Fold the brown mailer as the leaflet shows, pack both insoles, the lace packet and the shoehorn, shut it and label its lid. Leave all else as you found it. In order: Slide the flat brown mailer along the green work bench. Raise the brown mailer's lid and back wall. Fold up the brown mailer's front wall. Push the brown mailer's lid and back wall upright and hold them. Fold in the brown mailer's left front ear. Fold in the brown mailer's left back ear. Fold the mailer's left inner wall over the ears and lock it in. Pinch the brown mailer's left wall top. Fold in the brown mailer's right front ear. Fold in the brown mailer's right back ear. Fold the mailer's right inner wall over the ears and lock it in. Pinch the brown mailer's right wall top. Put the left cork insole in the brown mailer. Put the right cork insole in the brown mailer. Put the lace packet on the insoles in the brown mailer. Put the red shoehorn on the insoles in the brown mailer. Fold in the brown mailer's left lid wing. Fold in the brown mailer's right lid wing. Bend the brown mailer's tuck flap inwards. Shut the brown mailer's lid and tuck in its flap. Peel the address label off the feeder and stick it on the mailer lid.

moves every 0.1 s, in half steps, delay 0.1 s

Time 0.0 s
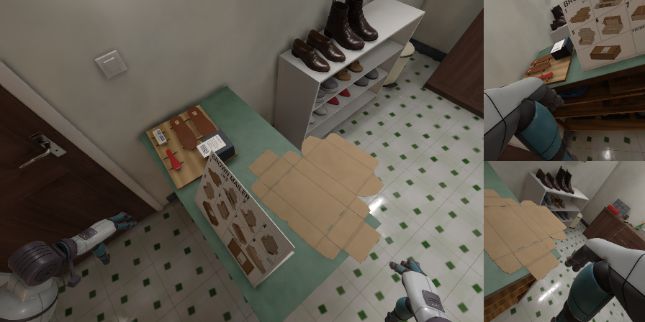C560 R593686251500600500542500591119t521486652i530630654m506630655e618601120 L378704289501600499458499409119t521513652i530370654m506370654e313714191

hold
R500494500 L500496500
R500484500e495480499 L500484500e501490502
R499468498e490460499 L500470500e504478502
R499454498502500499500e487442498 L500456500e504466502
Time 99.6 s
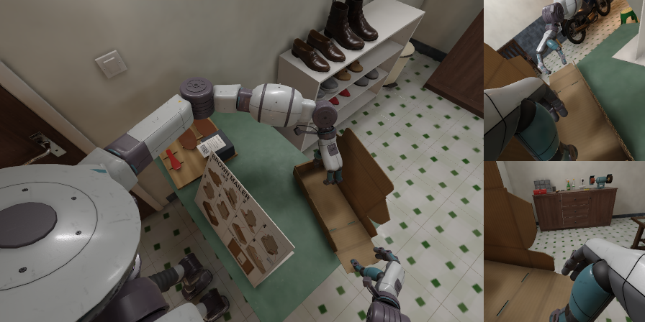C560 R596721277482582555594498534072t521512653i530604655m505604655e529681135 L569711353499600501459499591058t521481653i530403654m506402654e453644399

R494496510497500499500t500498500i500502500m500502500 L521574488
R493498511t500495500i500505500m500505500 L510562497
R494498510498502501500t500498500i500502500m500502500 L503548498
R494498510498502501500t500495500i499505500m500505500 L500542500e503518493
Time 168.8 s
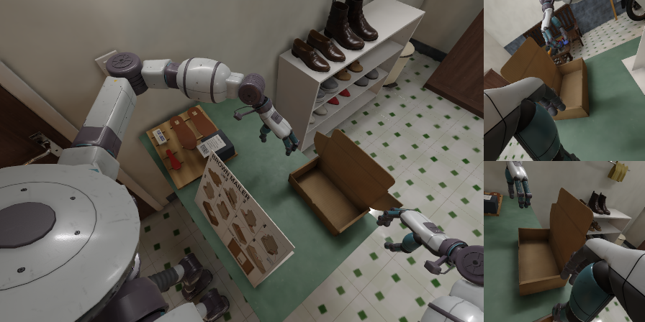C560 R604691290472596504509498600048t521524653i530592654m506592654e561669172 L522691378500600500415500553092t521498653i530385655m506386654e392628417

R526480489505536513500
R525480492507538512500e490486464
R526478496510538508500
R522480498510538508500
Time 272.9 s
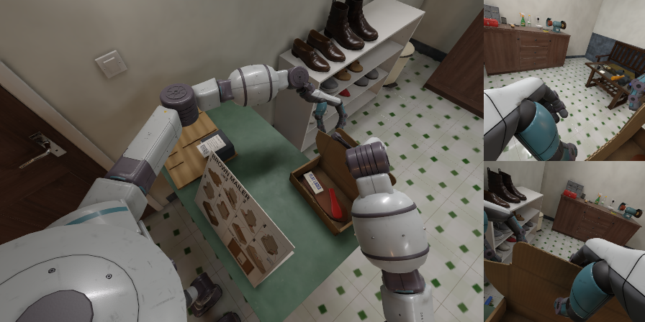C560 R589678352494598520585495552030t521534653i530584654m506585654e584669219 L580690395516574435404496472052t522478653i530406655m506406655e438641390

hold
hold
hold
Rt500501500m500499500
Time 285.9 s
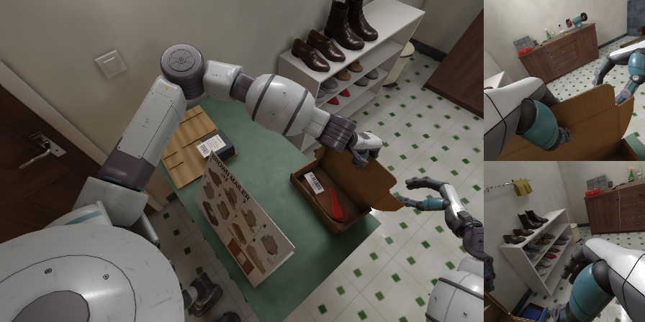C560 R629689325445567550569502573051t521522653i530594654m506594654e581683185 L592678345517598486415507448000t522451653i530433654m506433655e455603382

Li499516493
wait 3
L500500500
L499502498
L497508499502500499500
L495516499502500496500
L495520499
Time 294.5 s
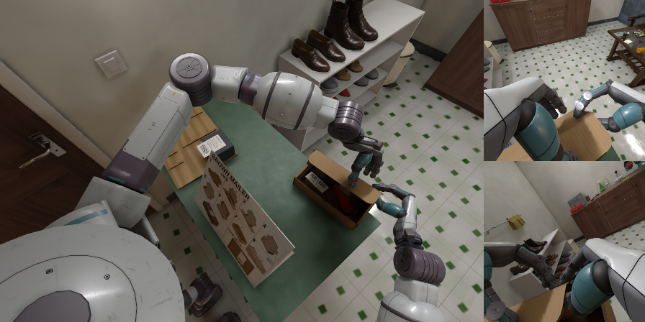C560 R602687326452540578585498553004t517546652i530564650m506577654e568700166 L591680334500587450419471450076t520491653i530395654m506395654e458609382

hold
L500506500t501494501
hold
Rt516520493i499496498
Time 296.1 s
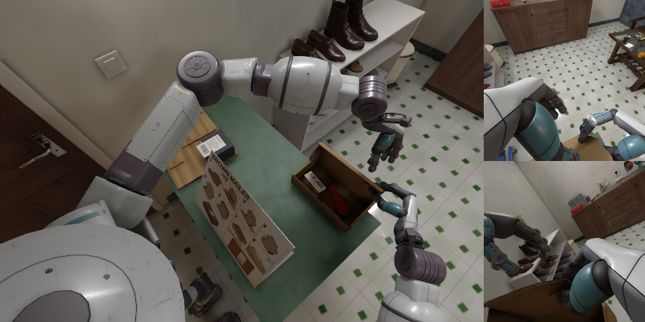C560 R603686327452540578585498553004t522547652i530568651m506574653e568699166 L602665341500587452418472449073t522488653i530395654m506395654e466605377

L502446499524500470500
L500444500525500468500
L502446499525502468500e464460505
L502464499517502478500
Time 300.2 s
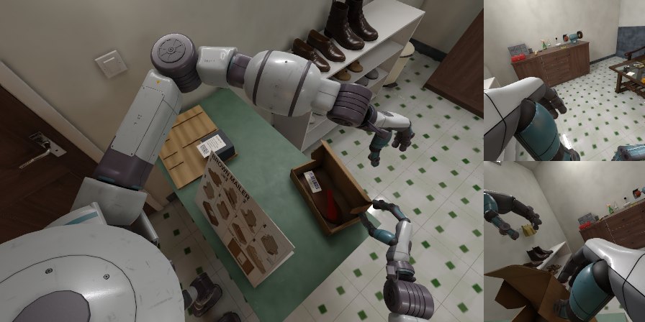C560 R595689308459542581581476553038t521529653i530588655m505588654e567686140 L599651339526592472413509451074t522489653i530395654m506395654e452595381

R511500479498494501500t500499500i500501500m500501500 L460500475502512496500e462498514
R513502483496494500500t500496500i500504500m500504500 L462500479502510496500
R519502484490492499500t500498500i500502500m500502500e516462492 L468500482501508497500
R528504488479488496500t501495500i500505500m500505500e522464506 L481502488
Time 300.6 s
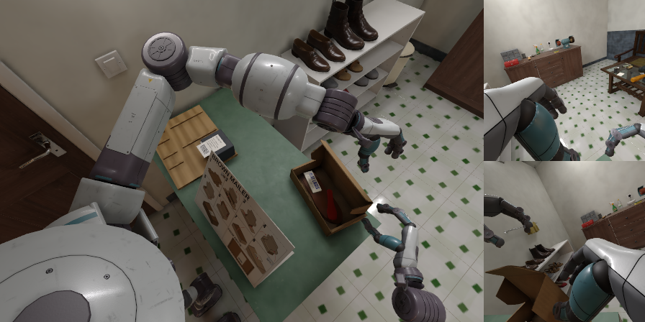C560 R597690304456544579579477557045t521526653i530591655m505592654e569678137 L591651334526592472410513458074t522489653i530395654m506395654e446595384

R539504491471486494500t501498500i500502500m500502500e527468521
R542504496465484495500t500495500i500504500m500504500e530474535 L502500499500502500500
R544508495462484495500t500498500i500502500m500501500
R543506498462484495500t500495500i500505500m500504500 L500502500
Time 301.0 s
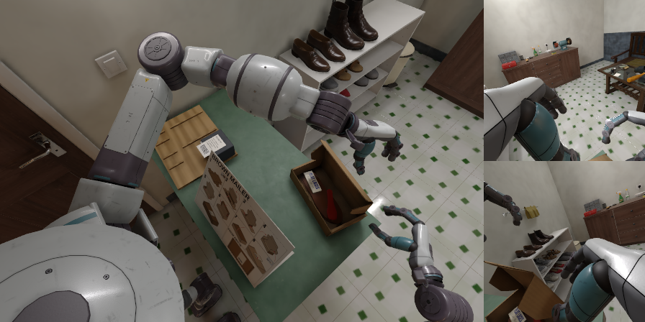C560 R604691301451558565573486567054t521522653i530595655m505596654e574672140 L588651332526592471409513460074t522489653i530395654m506395654e444595384

R543506498463484492500t500498500i500502500m500502500 L498500501
R540510504465482493500t500496500i500504500m500505500
R535512512469478491500t500498500i500501500m500502500
R525516522476474491500t500496500i500504500m501504500
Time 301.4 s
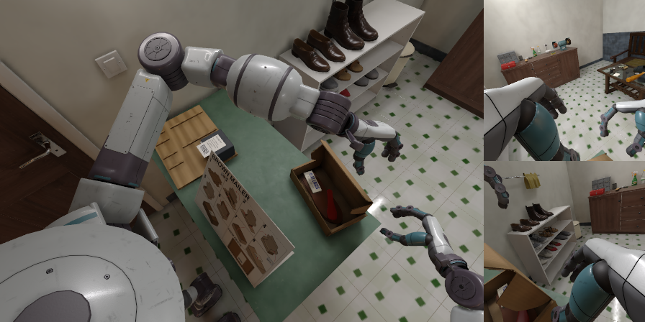C560 R612693300448573543564501577061t521518653i530599655m505600654e581668151 L588651332526592471409514461074t522489653i530395654m506395654e444596384

R518518531482470490500t500498500i500502500m501501500
R512522539487466489500t500496500i500505500m500504500
R507522547490462487500t500498500i500501500m500502500
R505522551493462488500t500496500i500504500m500505500
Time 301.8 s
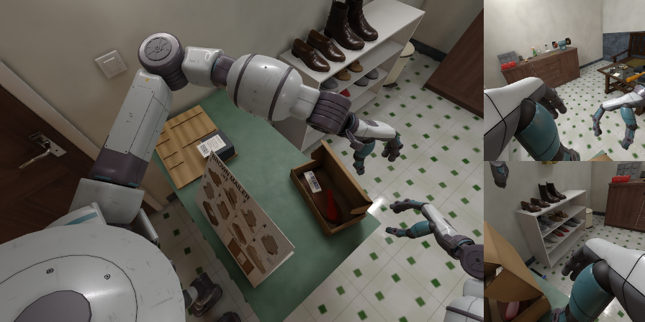C560 R616698305446581522548509587068t521515653i530603655m506603654e586668168 L588651332526592471409514461074t522489653i530395654m506395654e444596384

R504522549495462487500t500498500i500501500m500501500e513494595
R504524549496462489500t500496500i500504500m500504500e511490596
R504524549494462490500t500498500i500501500m500501500
R500526551494462490500t500496500i500504500m500504500
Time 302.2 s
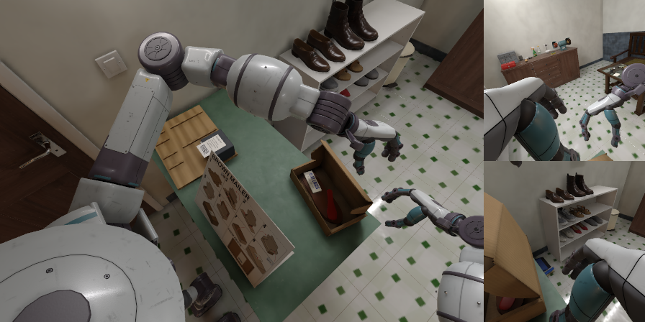C560 R617702314449586504523509597075t521511653i530606655m506607654e588667187 L588651332526592471409514461074t522489653i530395654m506395654e444595384

R498524550493462488500t500498500i500502500m500501500
R489530551494462490500t500496500i500505500m500504500
R480534552495464491500t500498500i500501500m500502500
R469538553496466493500t500496500i500504500m500505500
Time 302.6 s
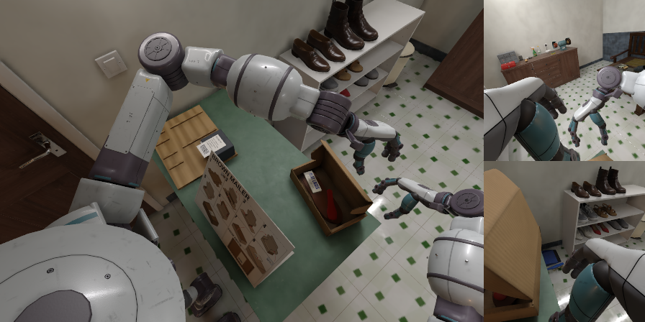C560 R617708323456589487497513599082t521508653i530610655m506610654e588666208 L588651332526592471409514461074t522489653i530395654m506395654e444596384

R460544554494466494500t500498500i500501500m500502500
R452548557494466494500t500495500i500504500m500504500
R451544555495468496500t500493500i500507500m500506500e470494590
R464532538496478498500t500490500i500510500m500509500e479494562
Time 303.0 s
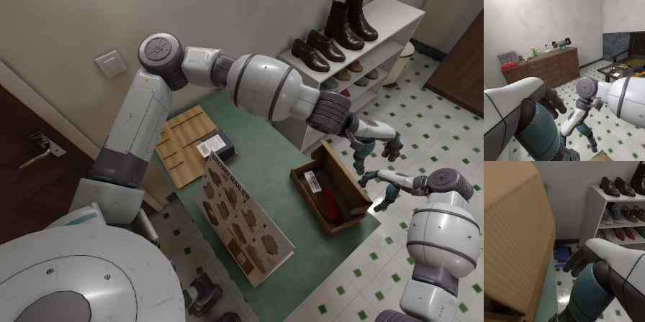C560 R609717333463590475474516595090t521504653i530613655m506614654e583666227 L588651332526592471409513461074t522489653i530395654m506395654e444596384

R484514516m500507500
Ri500502500m500503500
hold
hold
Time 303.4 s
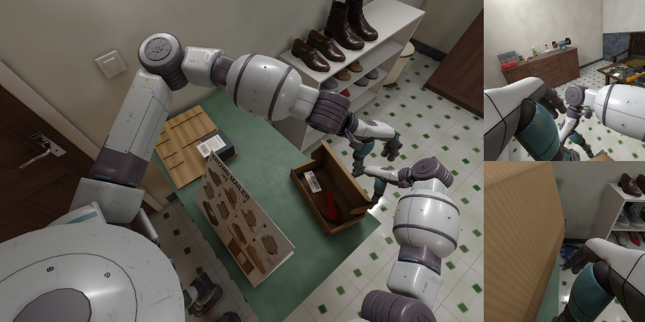C560 R605721338467589469465519592109t521494653i530623655m506623654e580665235 L588651333526592471409514461074t522489653i530395654m506395654e444596385

R487500494 L493512497
R474500488 L484524493
R467502480 L481532488
R470500481 L483530487
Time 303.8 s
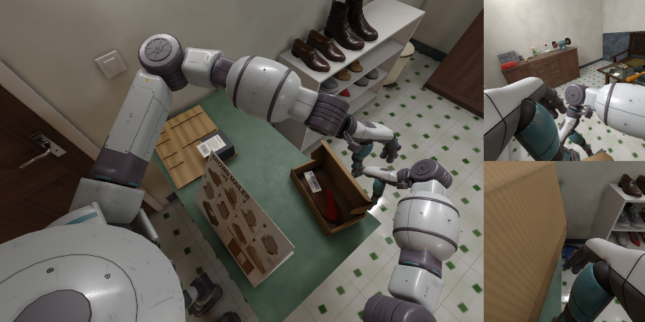C560 R603721337467590470465519592109t521494653i530622655m506623654e581666232 L587653332526592471409513461074t522489653i530395654m506395654e443597385

R480500486 L490528492
R492500495 L496528498e499508503
L500524500
L498522501
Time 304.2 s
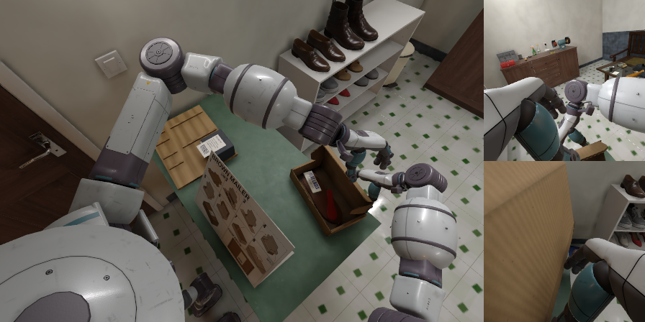C560 R599721334468590470466518592109t521494653i530622655m506623654e582669226 L585659330526592471409514461074t522489653i530395654m506395654e442600386

L495522499
L493520497
L491522496
L491526496t499499499
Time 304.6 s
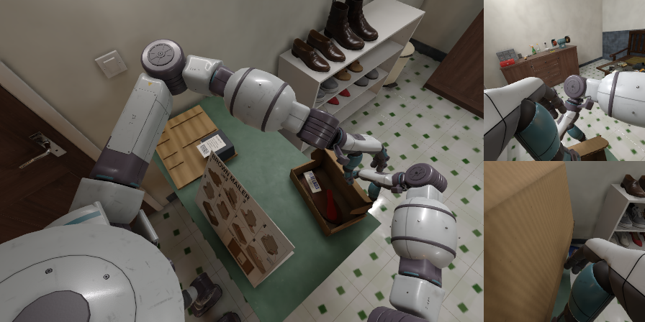C560 R598721334467590470466518592109t521494653i530622655m506623654e582669227 L584663330526592471409514461075t522490653i530395654m506395654e442602387

L491528496501500497500
L492528495t498498500e498516504
Ri500500499 L492526495502500496500e491512505
Re502496496 L493526497503500493500t497497500
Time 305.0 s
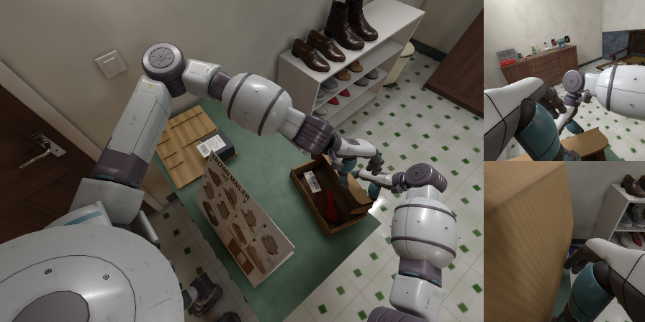C560 R598721334467589470466518592109t521494653i530622655m506623654e582669227 L582667329527592471409514461076t523491653i530395654m506395654e441604387

L493532497504500491500t497496500
L497522499506500487500
Ri500500501 L493536500506500487500t498495501
Rt501500500i501500501 L497532502505500485500
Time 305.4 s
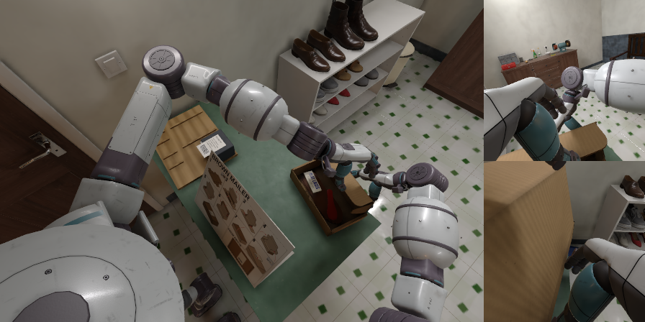C560 R599720334467590470466518592109t520494653i529623654m506623654e582668226 L580671328531591473410519461076t522491653i530395654m506395654e439608389

Rt502499500 L501530502505500485500
Ri501499500 L503528501507500484500t497496500
L504528502507500484500
Rt502500501 L505526504505500485500
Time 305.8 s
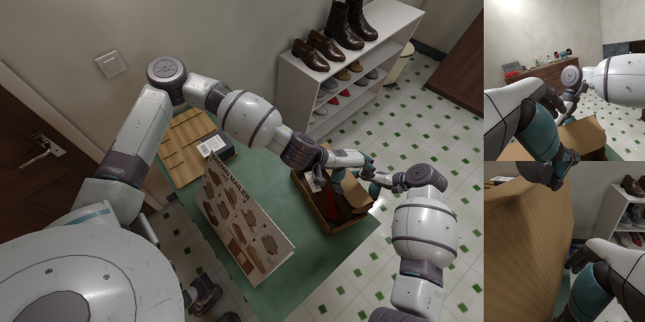C560 R599721334467590470466518592109t520493653i529623655m506623654e582668226 L580676328539589476412529462074t522489654i530395654m506395654e437617390

Rt503500501i501500500 L505518504504500491500
hold
hold
Rt501501500i501498500m500499500 Lt497499499
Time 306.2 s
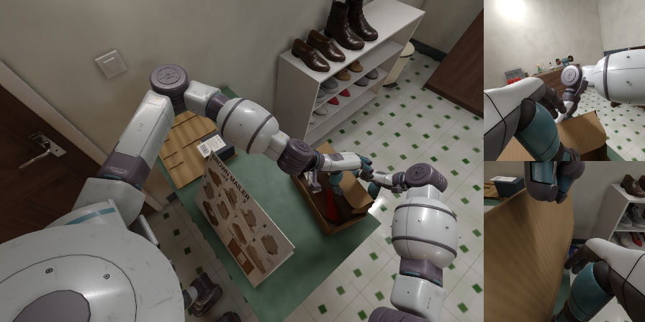C560 R599721334467590470466518592109t521493654i530622654m506623654e582668227 L581679328545587478414535463073t522488654i530395654m506395654e436623391

Rt500505501i500496501m500498500
Rt500509501i500493501m500496500 L503506501499502505500
Rt500507501i500495501m500497500 L505512501491504520500t497500500e523454491
Rt501503500i501498501m500499500 L507516500486506532500t497501500i500499500m500499500e531422486
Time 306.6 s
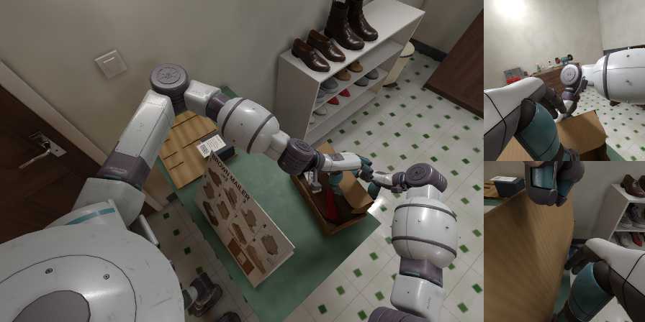C560 R599721334467589470466518592100t521499655i529619655m506620654e582668227 L581680328542588477413532463073t521488653i530395654m506394654e437623391

Rt501499499i501500500m500501500 L510516501485508537500t498502500
R500500500500500500500t501497499i501501500m500502500 L510516501485508537500m500499500
Rt500496500 L508520502485508537500t499501500
R500500500t500496500i501502500 L508518502485508537500t499501500i500499500m500499500
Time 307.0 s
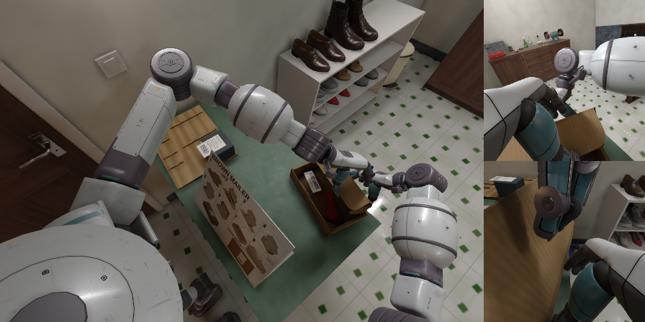C560 R599721334467589470466518592101t521499654i529619655m506621654e582668227 L581684328518592466406506465077t520491653i530394654m506394654e444608387

Rm500501500 L508518502485508537500
L507520500485508537500m500499500
Rt501498500 L507522500485508537500
L506520499486508532500t499498500
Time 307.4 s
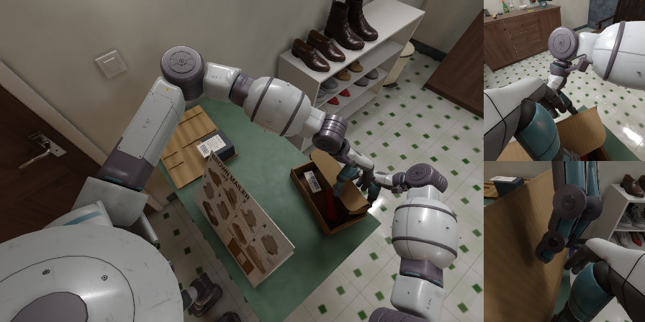C560 R599721334467589470466518592105t521496654i529620655m506622654e582668226 L582687327493589455407478471080t521493653i530393654m506393654e454605383

L501522497490508522500t499497501
Rt501503500i500499500m500499500 L490524494498506504500t500498500i500503500m500503500
Rt500506500i500498500 L480528491506504487500t500491500i499505500m500502500e478504511
Ri500497500m500498500 L473526490510504473500e461494516
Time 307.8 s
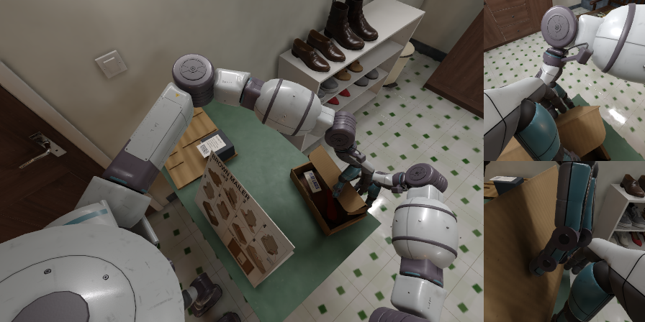C560 R599721334467589470466518592104t521497654i529620655m506621654e582668226 L580691326481585451409466477080t521495653i530395654m506394654e460610382

Rt500501500i500499500m500499500 L472528489513504467500
Rt500498500i501501500 L472530489513504464500t500495500m500502500
Rt501497500m500501500 L475532489513504467500t499497500
Rt501497500i501502500 L478532490512504469500
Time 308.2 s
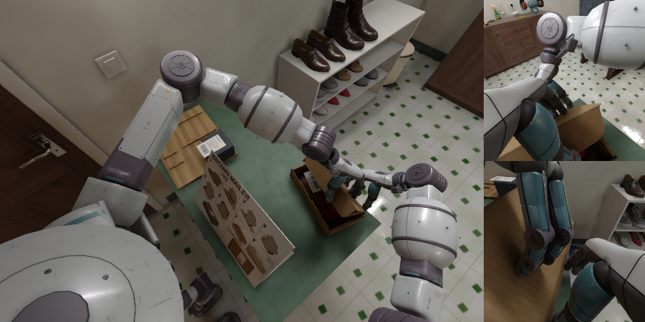C560 R599721334467590470466518592101t521499654i529620655m506620654e582668226 L576696325499592460403489477073t523490653i529398654m506394654e451609385

Rt501497500 L480532491512502469500t498496500
Rm500501500 L483530491510502471500e458562520
L484528493510502473500t497495500e456578519
L487526494508500479500e464572514
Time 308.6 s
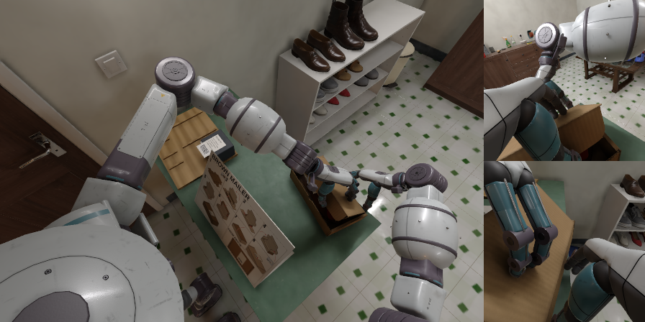C560 R599721334467590470466518592105t521496654i529620655m506621654e582668226 L573701323517593467403511479075t523491653i529398654m506394654e443616389

L487526494
Rt500502500i501500500 L490522494501500495500
Ri500499500 Lt499494500m500502500
hold
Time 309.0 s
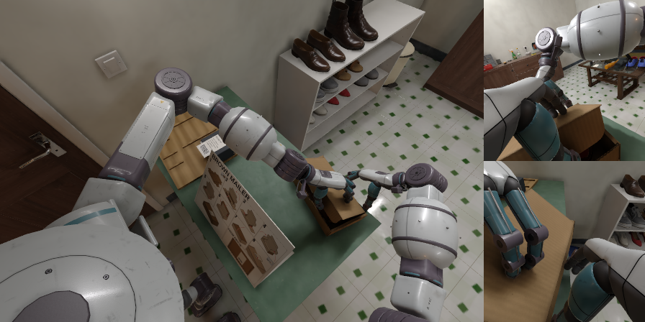C560 R599721334467590470466518592104t521496654i529621655m506622654e582668226 L571704322526592471404520479076t522491653i529397654m506392654e437627391

hold
Rt501499500i501501500 L499514498
Rt501498500 L496522498
L495528499
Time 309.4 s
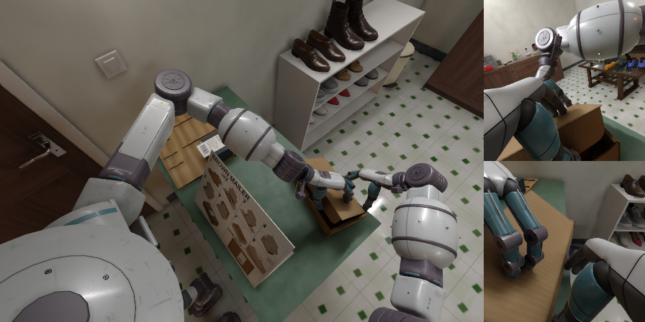C560 R599721334467590470466518592104t521497654i529621655m506622654e582668226 L571705322526592471404521479076t522490653i529397654m506391653e437628391

L496526498
L499522498
hold
Rt501500500
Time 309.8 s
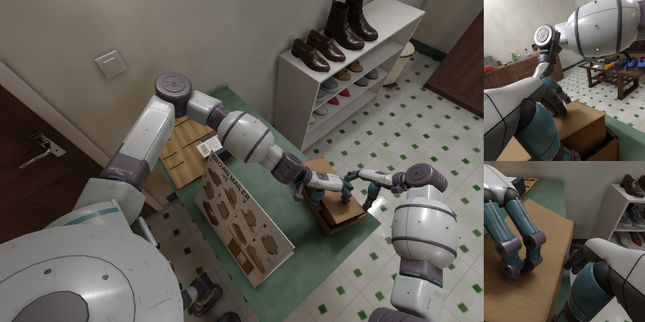C560 R599721334467590470466518592105t521496654i529621655m506622654e582668226 L570708322527592471405522479076t522491653i529398654m507390653e436631391

hold
hold
L493508497492496514500t499495500
L487506494488492523500t499497500i500498500m499503501
L486504492486492532500t499503500i500493500m499501501
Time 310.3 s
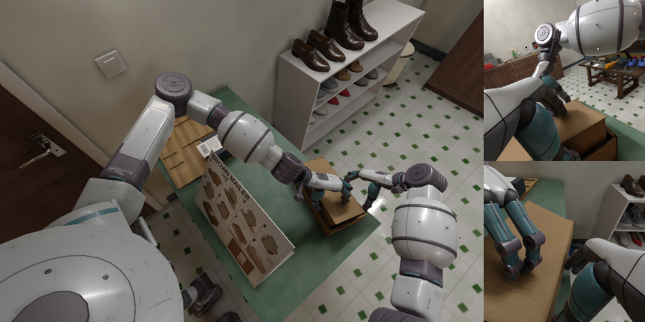C560 R599721334467590470466518592105t521496654i529621655m506622654e582668226 L569708322524592470404518477078t522491653i529398654m507388654e436631391

L485510490487494533500t500506500i501489500m499500500e539430488
Rt500498499i500501500m500501500 L486512492488496531500t500507500m499501500e538434486
L487516494489498528500i500496500m499501501e534450487
R500500500 L500500500500500500500t500502500e498502501
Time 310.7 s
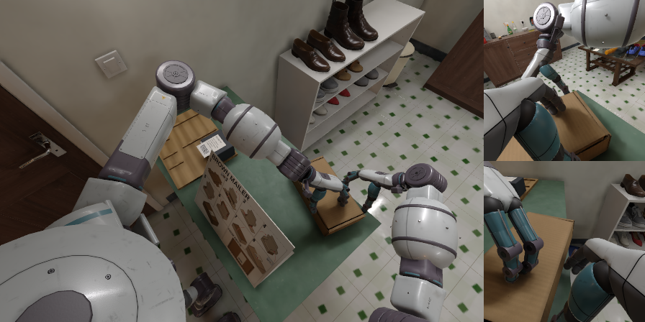C560 R599721334467589470466518592107t522495654i530622655m506622655e582668226 L566708320509592463404498473092t521497653i530387654m507383653e441620389

Lm498506502e493522504
Lm498506501
Lt500499500
hold
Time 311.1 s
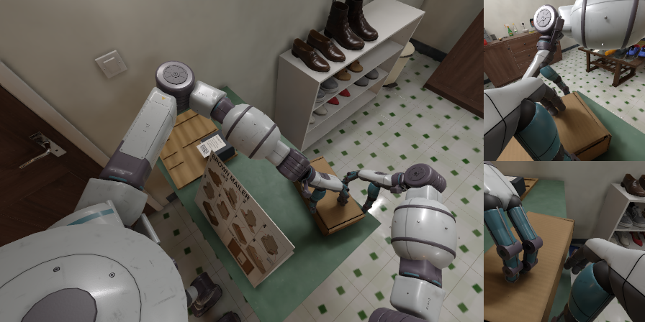C560 R598721334467589470466519592108t521494653i530622655m506622654e583670226 L566708320511593464404501473091t521498653i530387654m506386655e441620390

hold
hold
R502502503 L498506501
L496512498494498510500
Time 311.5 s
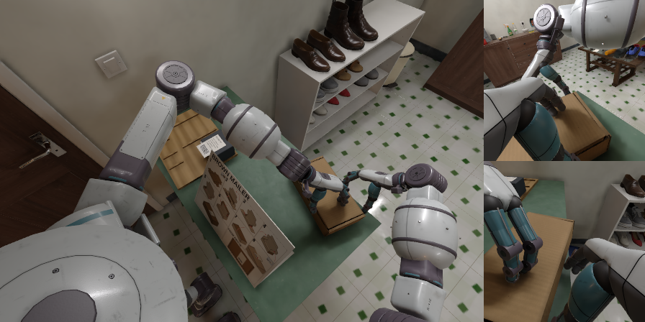C560 R599721334467589470466518592108t521494653i530622655m506622654e583669226 L566708320511593464404501473091t521497653i530387654m505386655e441620390

R501500502 L491518496491498520500m500504500
L491520496492500519500
L492522495494500513500
Lm498509501
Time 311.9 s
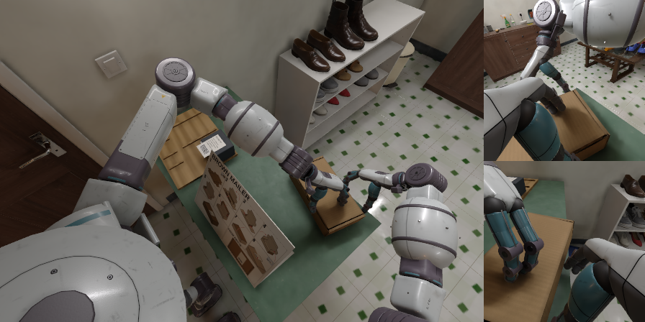C560 R599721334467590470466518592108t521494653i530622655m506622654e583669227 L566708320506592462404495473093t521497653i530387654m507382653e443617389

L494522494496500509500m497510501
Lm497511502
L494522494m497512502
Lm497513502
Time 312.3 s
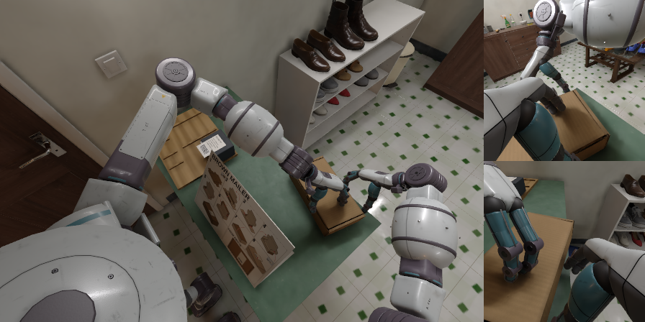C560 R599721334467590470466518592108t521494653i530622655m506622654e583669226 L566708320506592462404495473092t521497653i530387654m507382653e443617389

Lm497513502
Lm497514501
R504502502 Lm497514501
Lm497515501
hold
Lm497516501
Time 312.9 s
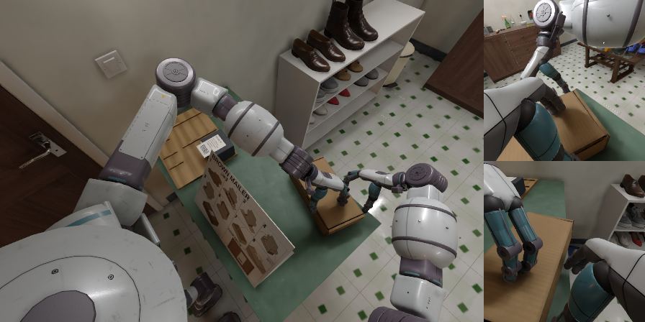C560 R599721334467589470466518592108t521494653i530622655m506622654e583669227 L566707320506592462404496473092t521497653i530387654m506383654e443617389

Lm497517501
R503490501t500503500i500499500m500498500 L490514499
R511462498t500506500i500496500m500495500 L488488512m498508502e495474499
R517430497t500507500i500494500m500493500 L483460526m498506501e478458502
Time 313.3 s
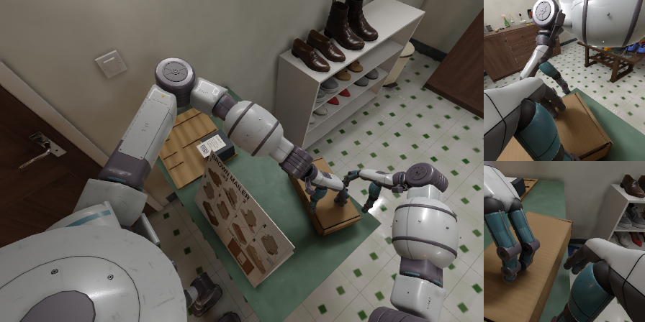C560 R599720334467589470466518592105t522496653i530621655m506621654e583669227 L565707320505592461404494473085t521497653i530387654m505397654e443617389

R519414496t500509500i500492500m500491500e507472500 L485434533m499498501e468448501
R514422496t500510500i500491500m500490500e511462503 L485430530m501490499e466456502
R507456496t500505500i500490500m500495500 L490460515m502489499e479474501
Rt500505500i500497500m500495500 L499484505m502492499e491488501
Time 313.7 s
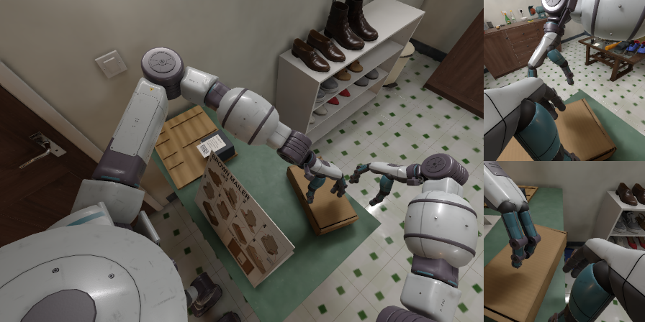C560 R602704334467590470466518592083t522507653i530610655m506610654e585663227 L562696326503592460404491473087t521497653i530387654m504393655e437609389

Ri500497500m500496500 Lm501496500
Rt500504500i500499500m500498500
Rt499500500i500501500
Rt499500500i500499500m500499500
